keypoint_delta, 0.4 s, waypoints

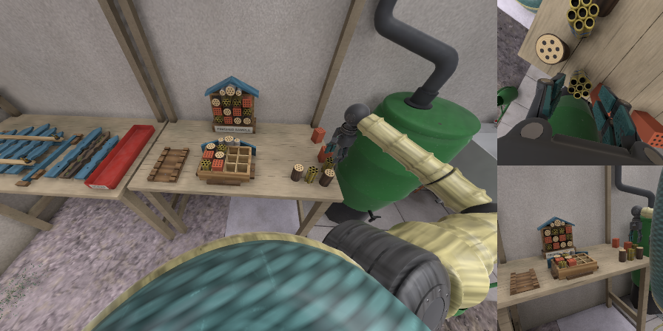R 429 604 584, 0 100 0, -27 0 96, 61. Head -26 49. Camera 737, 0 76 65, 100 0 0

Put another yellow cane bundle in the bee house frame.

R504504501501500499502500499 E500500
